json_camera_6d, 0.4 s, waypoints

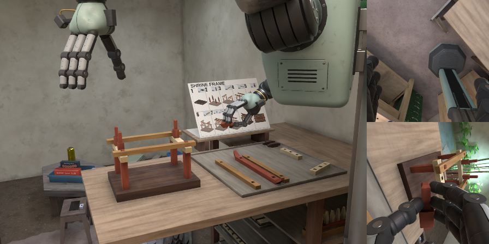R 185 -2 1324, -76 63 -15, -58 -77 -26, 6, tips 0 -15 145, 23 11 147, 0 9 147, -23 13 147. L -178 -96 711, 3 97 24, 46 -23 86, 126, tips 0 76 145, 23 -74 147, 0 -74 147, -23 -74 147. Base. Camera 559, -3 -97 -24
{"right": {"position": [0.185, -0.002, 1.324], "rotation": [0.281, 0.106, -0.954, -0.584, -0.770, -0.258], "gripper": 0.006, "thumb": [0.000, -0.015, 0.145], "index": [0.023, 0.011, 0.147], "middle": [0.000, 0.009, 0.147], "ring": [-0.023, 0.013, 0.147]}, "left": {"position": [-0.178, -0.096, 0.711], "rotation": [-0.885, -0.084, 0.457, 0.464, -0.228, 0.856], "gripper": 0.126, "thumb": [0.000, 0.076, 0.145], "index": [0.023, -0.074, 0.147], "middle": [0.000, -0.074, 0.147], "ring": [-0.023, -0.074, 0.147]}, "base": [0.000, 0.000, 0.000]}

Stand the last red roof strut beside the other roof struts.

{"right": {"position": [0.134, -0.010, 1.314], "rotation": [0.006, -0.342, -0.940, -0.526, -0.800, 0.288], "gripper": 0.000, "thumb": [0.000, 0.008, 0.133], "index": [0.023, -0.002, 0.142], "middle": [0.000, -0.002, 0.142], "ring": [-0.023, -0.002, 0.141]}, "left": {"position": [-0.179, -0.096, 0.711], "rotation": [-0.885, -0.085, 0.457, 0.464, -0.229, 0.856], "gripper": 0.126, "thumb": [0.000, 0.076, 0.145], "index": [0.023, -0.074, 0.147], "middle": [0.000, -0.074, 0.147], "ring": [-0.023, -0.074, 0.147]}, "base": [0.000, 0.000, 0.000]}
